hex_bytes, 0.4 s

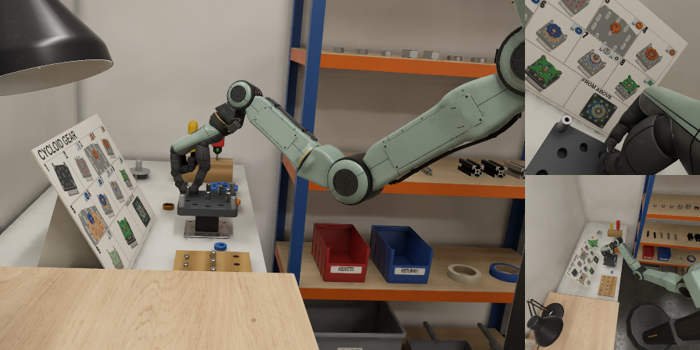R -159 380 1263, -2 100 -1, -100 -2 6, 0, tips 20 42 148, 22 67 150, 8 54 76, -13 52 68. Base. Camera 487, 2 26 97, 100 -7 0

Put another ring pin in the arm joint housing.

7FF800825800800800FF87F97E78067FB815808800800800800800800800800800
